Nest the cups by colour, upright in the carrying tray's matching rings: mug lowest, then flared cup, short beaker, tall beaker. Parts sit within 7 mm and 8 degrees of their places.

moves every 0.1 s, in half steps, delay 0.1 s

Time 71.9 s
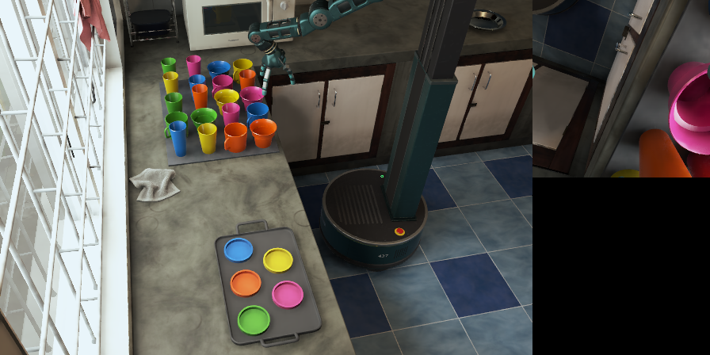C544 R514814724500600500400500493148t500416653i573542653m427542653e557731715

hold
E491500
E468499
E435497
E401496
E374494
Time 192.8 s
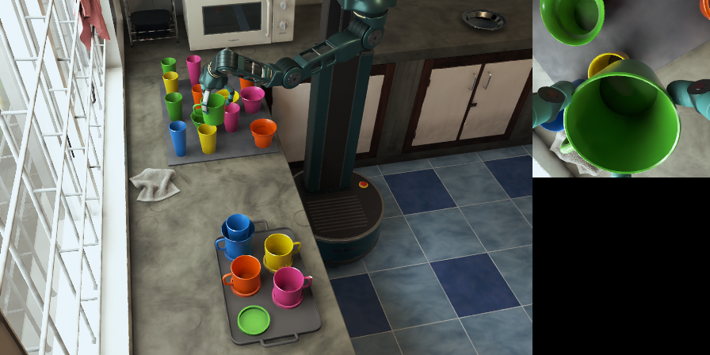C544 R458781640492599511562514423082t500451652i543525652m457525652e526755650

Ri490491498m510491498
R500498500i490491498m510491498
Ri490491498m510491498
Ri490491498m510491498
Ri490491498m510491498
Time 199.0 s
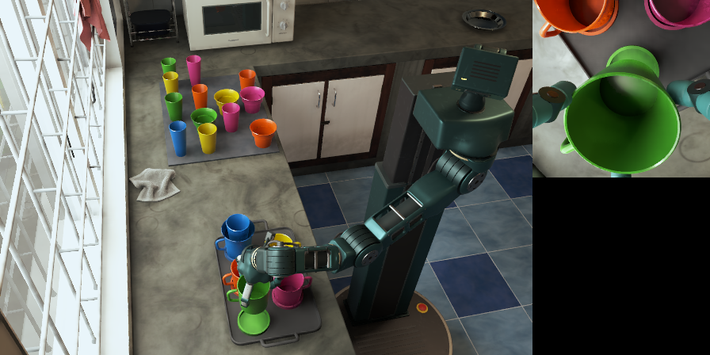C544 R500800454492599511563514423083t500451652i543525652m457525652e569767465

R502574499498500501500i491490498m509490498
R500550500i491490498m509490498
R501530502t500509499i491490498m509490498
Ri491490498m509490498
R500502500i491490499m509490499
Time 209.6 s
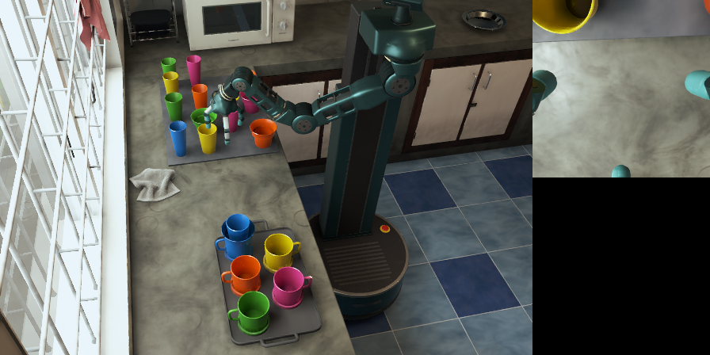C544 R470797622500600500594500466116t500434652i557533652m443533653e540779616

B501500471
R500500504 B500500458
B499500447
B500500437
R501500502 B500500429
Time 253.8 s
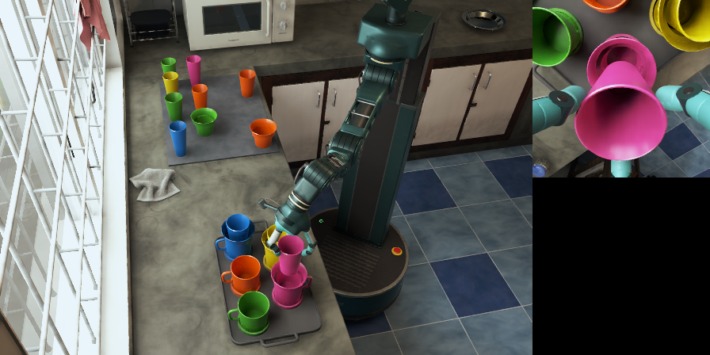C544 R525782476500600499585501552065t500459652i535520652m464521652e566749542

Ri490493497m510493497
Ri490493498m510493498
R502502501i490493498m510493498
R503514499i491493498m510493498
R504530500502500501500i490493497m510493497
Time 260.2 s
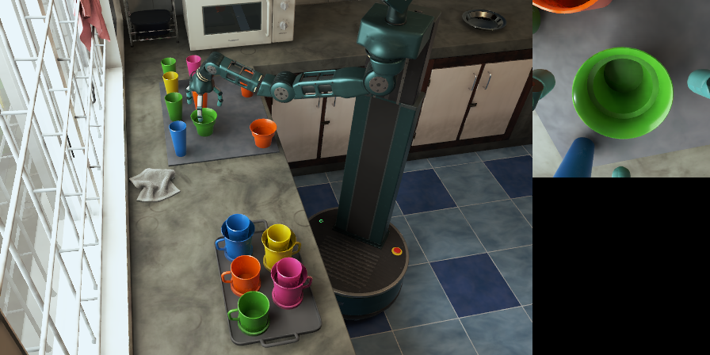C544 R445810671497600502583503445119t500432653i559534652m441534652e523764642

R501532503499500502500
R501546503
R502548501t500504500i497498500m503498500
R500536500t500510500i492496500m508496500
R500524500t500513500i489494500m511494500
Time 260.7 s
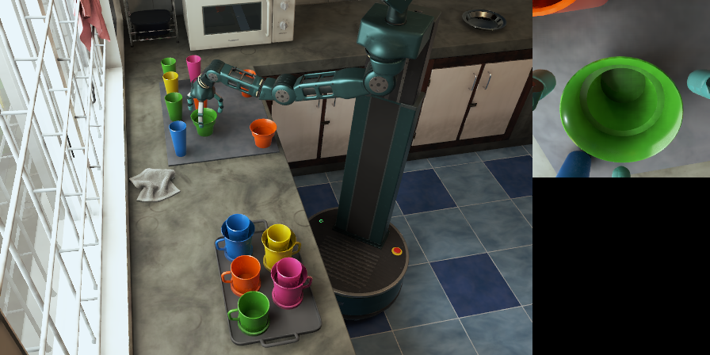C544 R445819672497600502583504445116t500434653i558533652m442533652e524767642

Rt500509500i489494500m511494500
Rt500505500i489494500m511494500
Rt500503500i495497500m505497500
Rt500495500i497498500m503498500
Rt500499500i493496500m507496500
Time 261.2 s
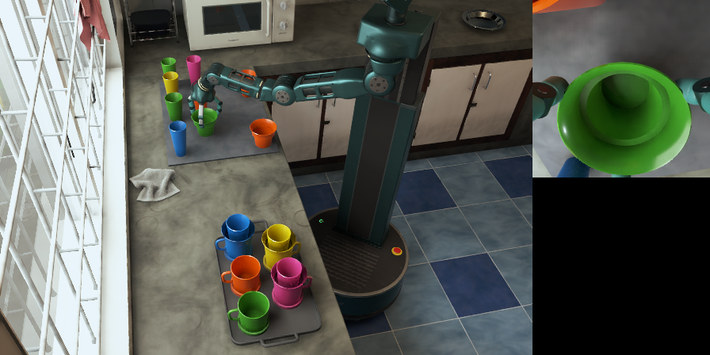C544 R445821672497600502583504445095t500443653i547527652m452528652e524767642

Rt500504500i488493499m512493499
Ri488493499m512493499
Rt500510499i485492498m515491498
hold
R503500499
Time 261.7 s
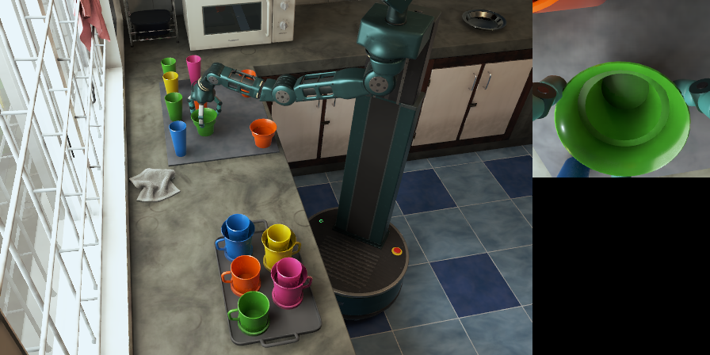C544 R445821672497600502583504445090t500443652i545526652m455526652e524767642

hold
Rt500508500
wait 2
R500490500
R500478500
R500458500
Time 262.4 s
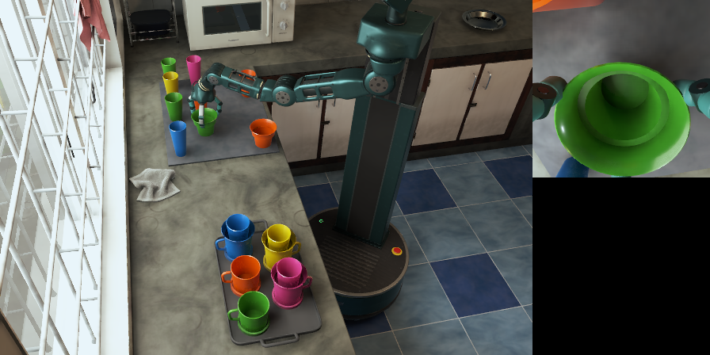C544 R445820672497600502583504445090t500443652i544526652m455526652e525768642

R499440497
R498416483500496500500
R495400463500494500500
R492394439500490500500
R490398420500486500500
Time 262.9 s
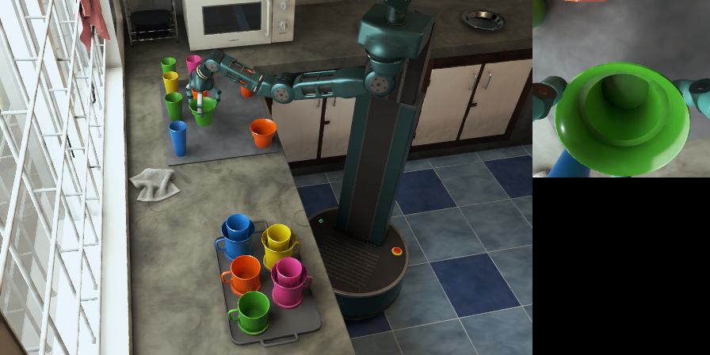C544 R444801667496600502585504447090t500443652i544526652m455526652e522762639

R486408402500482500500
R484422390500480500500
R482448380500480500500
R481470379500480500500
R482488393500480500500
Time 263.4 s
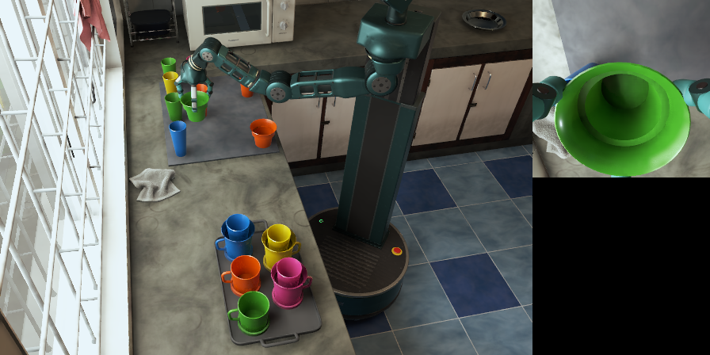C544 R440782640495600502592505462090t500443652i544526652m455526652e517754625

R485496413500484500500
R491500441499490502500
R494500465497494501500
R499500486
hold
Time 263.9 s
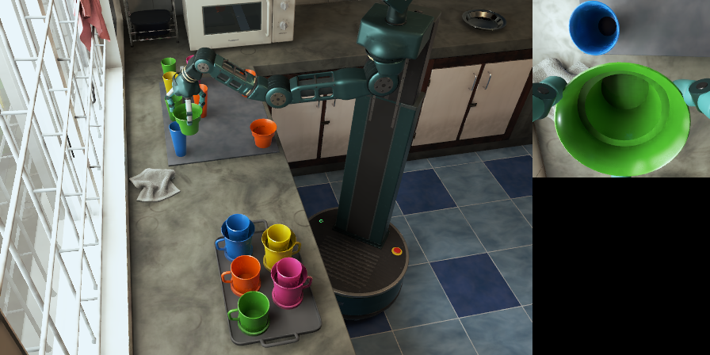C544 R437781623495600501596505472090t500443652i544526652m455526652e517752618

hold
R500500500i487491498m513491498
Ri487491498m513491498
Ri487491498m513491498 B500500506
Ri487491498m513491498 B500500517
Ri487491498m513491498 B500500531
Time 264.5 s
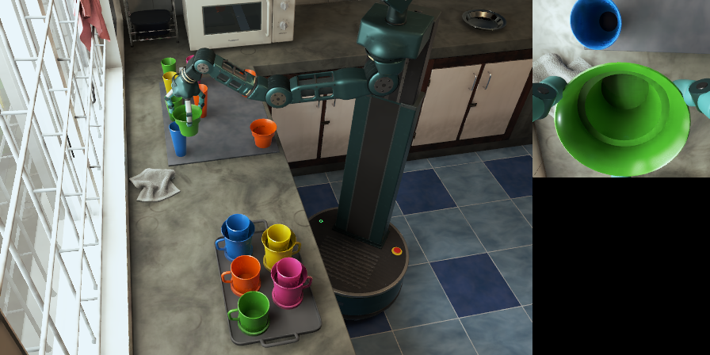C544 R437781620495600500596505474090t500443652i544526652m455526652e517752616

R500500496i487491498m513491498 B500500544
R501500494502498501500i487491498m513490498 B500500555
Ri487491498m513490498 B500500564
Ri487491498m513490498 B500500571
R501498498i487491498m513490498 B500500576
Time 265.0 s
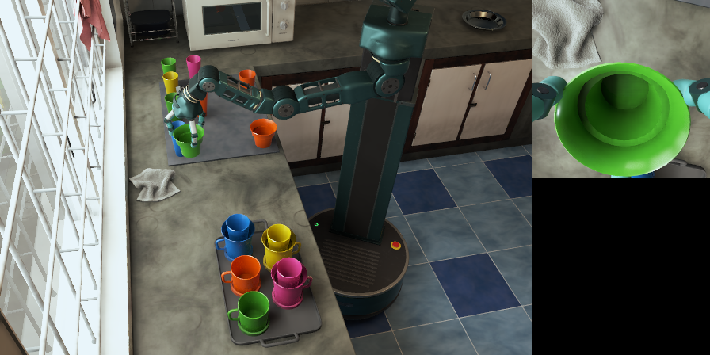C544 R444781585495600500600505494090t500443652i544526652m455526652e523753598

Ri487491498m513490498 B500500580
Ri487491498m513490498 B500500581
Ri487491498m513490498 B500500580
Ri487491498m513490498 B500500577
Ri487491498m513490498 B500500573
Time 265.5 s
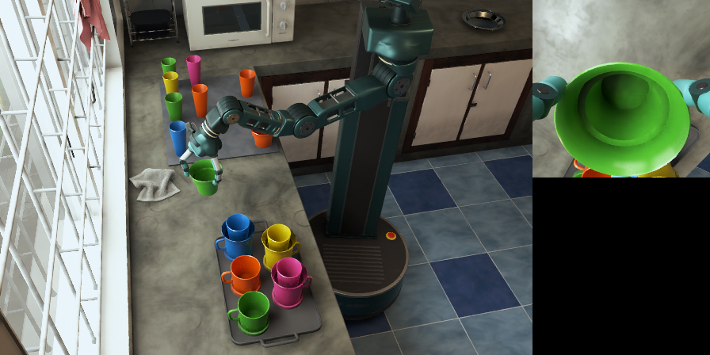C544 R466781540495600498597505523090t500443652i544526652m455526652e537753575

Ri487491498m513490498 B500500566
Ri487491498m513490498 B500500556
Ri487491498m513490498 B500500545
R499500503i487491498m513490498 B500500533
R497500503i487491498m513490498 B500500520
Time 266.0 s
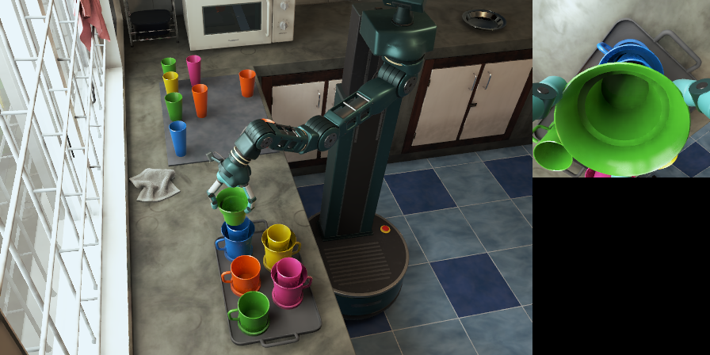C544 R486781515495600497591505541090t500443652i544526652m455526652e550753562

Ri487491498m513490498 B501500508
R497498503i487490498m513490498 B508500501
Ri487490498m513490498 B519500499
Ri487490498m513490498 B533500499
Ri487490498m513490498 B545500500
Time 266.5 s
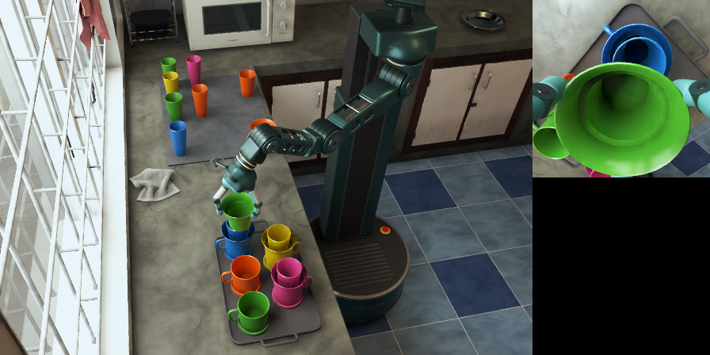C544 R489780508496600497591505542090t500443652i544526652m455526652e553753555

R505504490502502499500i487490498m513490498 B555500500
Ri487490498m513490498 B562500500
Ri487490498m513490498 B566500499
Ri487490498m513489498 B567500499
Ri487490498m513489498 B565500500
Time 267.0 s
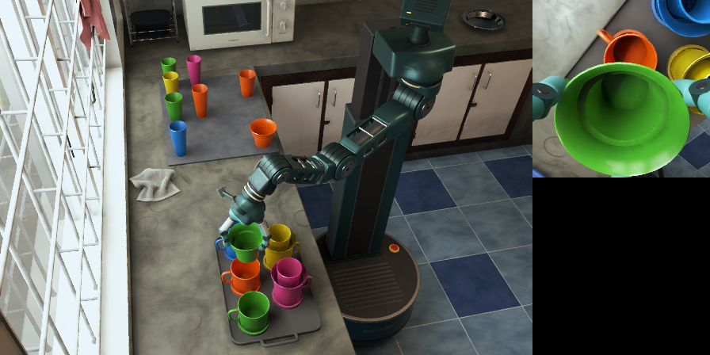C544 R496781476496600497591505541090t500443652i544526652m455526652e560752524

Ri487490498m513489498 B559500500
Ri488490498m513489498 B551500500
Ri488490498m512489498 B541500500
Ri488490498m512489498 B529500500
Rt500509500i488490498m512489498 B515500500
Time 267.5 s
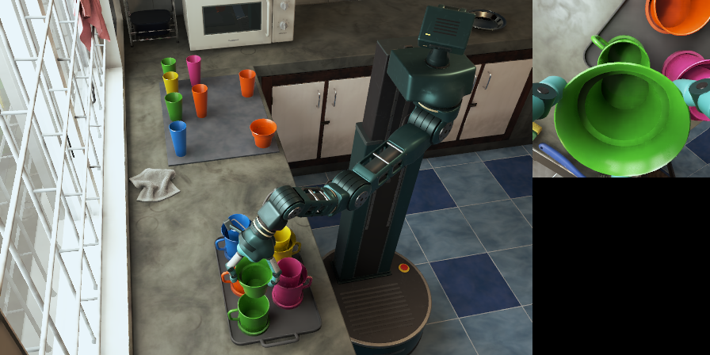C544 R502781452496600498591505541090t500443652i544526652m455526652e565752500

Ri488490498m512489498
Ri488490498m512489498
Ri488490498m512489498
Ri488490498m512489498
Ri488490498m512489498
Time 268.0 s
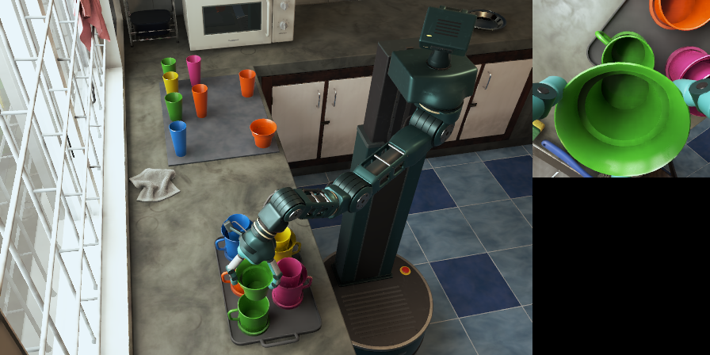C544 R502781452496600497591505541090t500443652i544526652m455526652e565752499

Ri488490498m512489498
Ri488490498m512489498
R499498503i488490498m512489498
Ri488490498m512489498
Ri488490498m512489498
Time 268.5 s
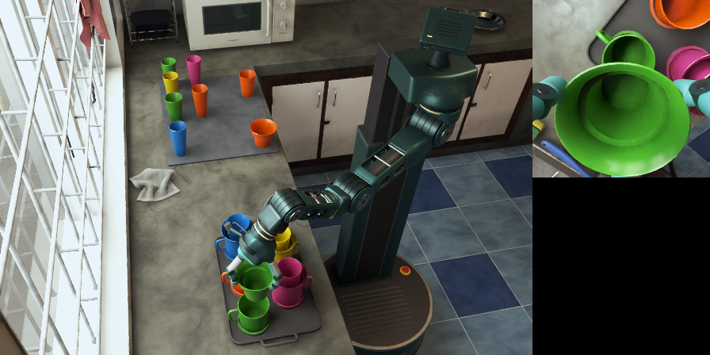C544 R502781451496600497591505541090t500443652i544526652m455526652e565752499

R500504500i488490498m512489498
R495520509i488490498m512489498
R491542516499500503500i488490498m512489498
R493574514i488490498m512489498
R496600506498500501500i488490498m512489498
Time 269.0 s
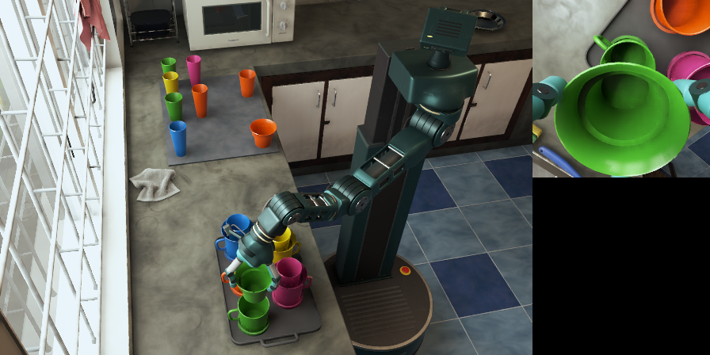C544 R500789453495600497591506541090t500443652i544526652m455526652e566759501

R500606500i488490498m512489498
R500596500i488490498m512489498
R500576500i488490498m512489498
R500558500i488490498m512489498
R500538500i488490498m512489498
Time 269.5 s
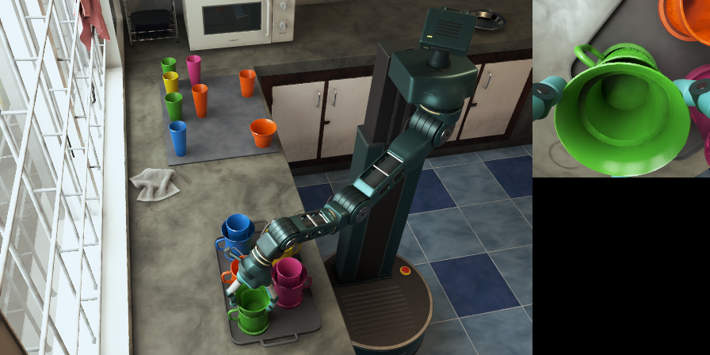C544 R500810453495600497591506541090t500443652i544526652m455526652e568769504

R502526499i488490498m512489498
Ri488490498m512489498
Ri488490498m512489498
Ri488490498m512489498
R500502500i488490498m512489498
Rt500506500i492493499m508492499
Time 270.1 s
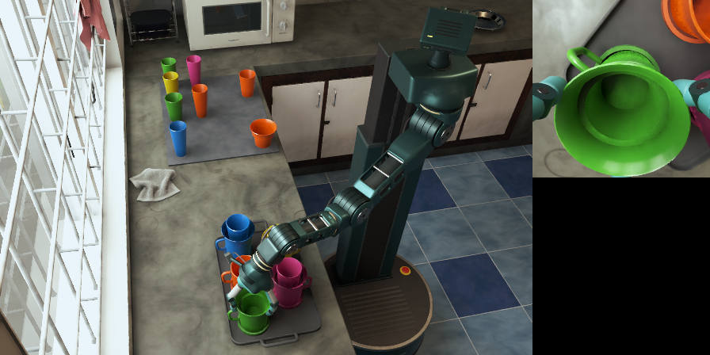C544 R500814453495600496591506541091t500442652i545526652m454526652e569771504

Rt500502500i498498500m502498500
R500500500t500499500i501500500m499500500
Rt500499500i501501500m499501500
R500498500t500498500i501501500m499501500
R500496500t500498500i502501500m498501500
R500492500t500494500i507504500m493504500
R500486500t500491500i511506500m490506500
R500474500t500494500i509505500
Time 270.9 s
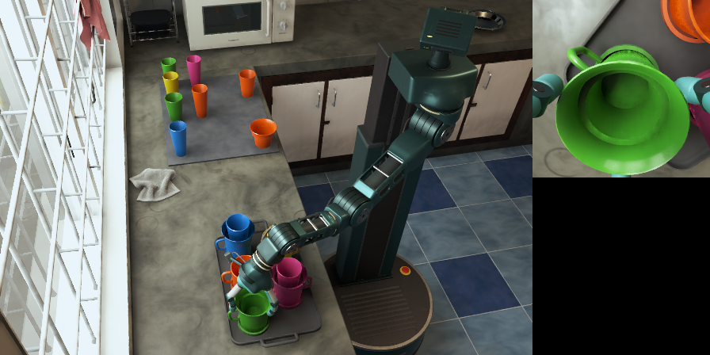C544 R500813453495600497591506541106t500436652i552530652m448530652e569771504

R500454500t500498500
R502436495t500510500i495497500m504498500
R511430479501496502500t500511500i489494500m510494500
R524436456499494503500t500508500m511494500
R541460430498490505500t500507500i495497500m505497500
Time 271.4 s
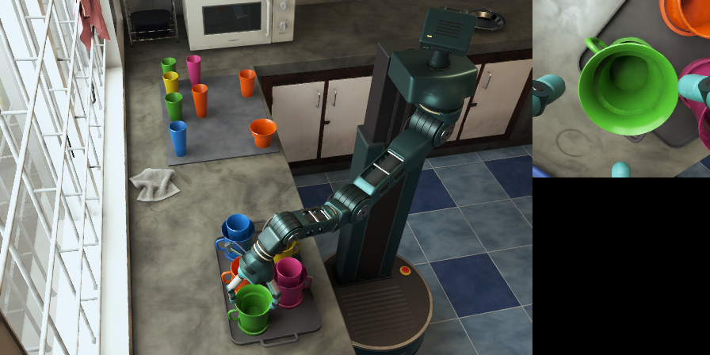C544 R502799449494600496590507543096t500443652i548528652m451528652e568764500

R553482410498486507500t500502500i499500500
R555496411498486507500t500498500i495497500m505497500
R550498424497488508500i499499500m502499500
R538502449498492505500t500503500
R524500467i497498500m503498500
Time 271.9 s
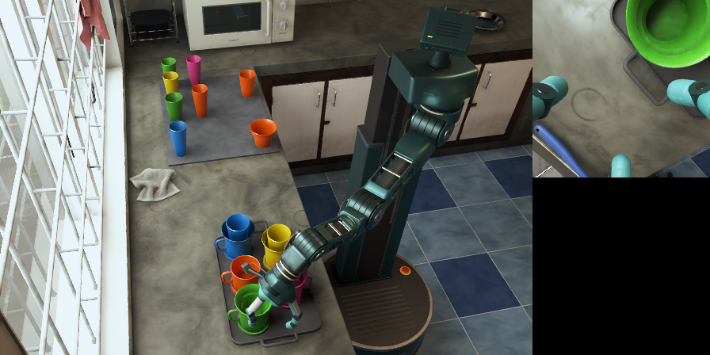C544 R514796430489599494585513552090t500443652i544526652m455526652e576761491

R509500486498498501500t500509500i492495500m508496500
Rt500501500i500500501m500500501
Rt500500501i503502500m497502500
Rt500498500
hold
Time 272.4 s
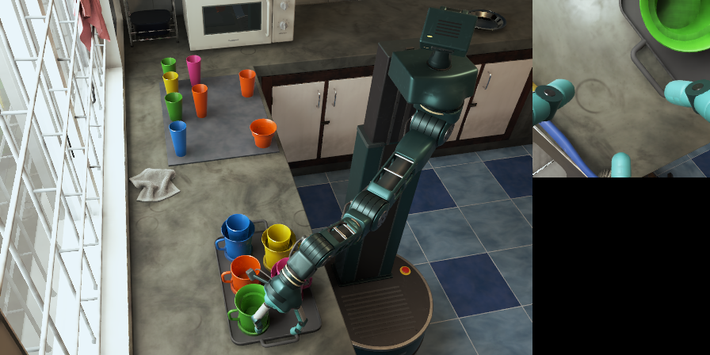C544 R516796428488599493584514552085t500448653i543525653m456525653e577760490

B496500500
B490500500
B482500500
B474500500
B467500500
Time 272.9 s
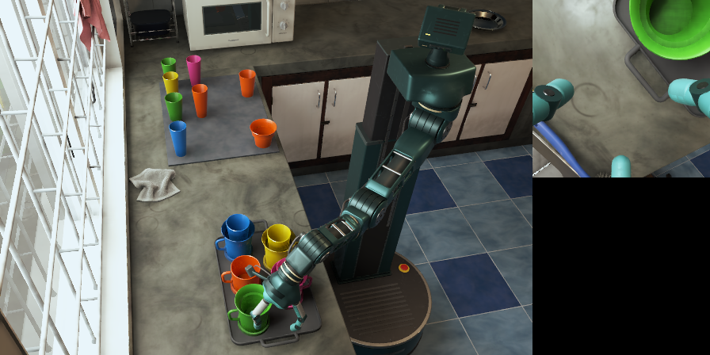C544 R514797434488599493584514552088t500448652i545526652m455526652e576760497

R500496504 B461500500
B455500500
B449500499
B443500499
B438500499
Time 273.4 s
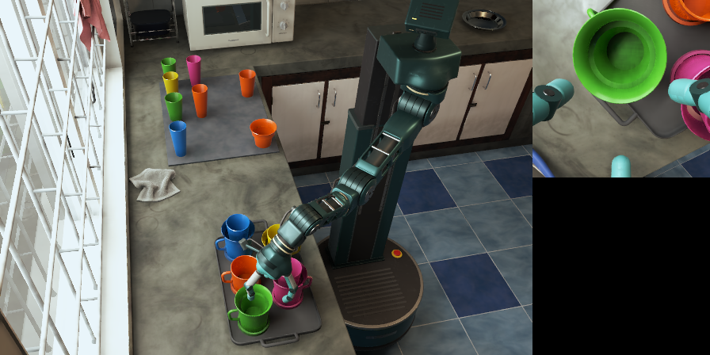C544 R509797457488599493584514552088t500448652i545526652m455526652e570760520

B434500500
B431500500
B428500500
B426500499
B425500499
